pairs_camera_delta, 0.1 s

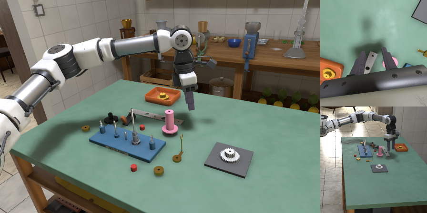R 102 -11 794, 18 86 48, 8 48 -88, 39. Base. Camera 458, -6 -88 -47

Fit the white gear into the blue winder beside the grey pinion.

position x=+22 y=+21 z=-43 rotation rx=+0.3 ry=+6.7 rz=+5.5 | base forward=+0 left=+0 turn_left=+0.0
